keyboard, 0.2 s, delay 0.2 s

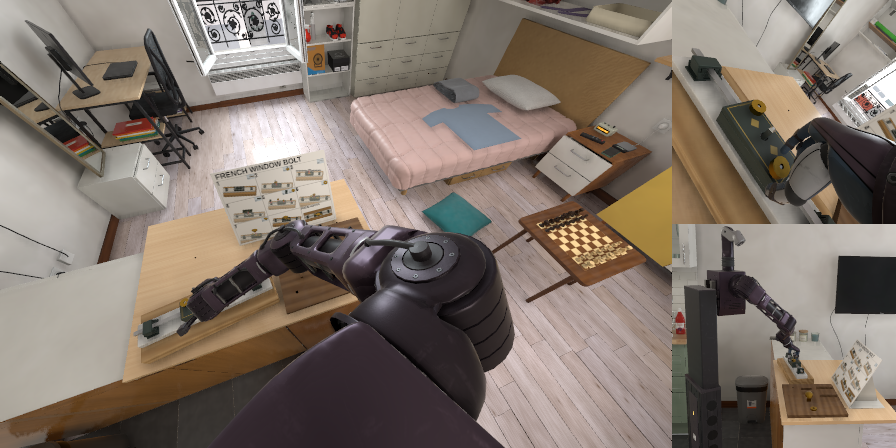R -373 700 206, -1 100 0, -69 0 72, 26, tips 10 13 104, 13 66 106, 5 37 57, -9 35 50, -18 34 45. Base. Head -48 55. Camera 809, 0 82 57, 100 0 0

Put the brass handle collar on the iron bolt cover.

> d13 r11 w4 e2 l1 x2 thumb 2 1 0 middle 0 -1 2 ring 0 0 1
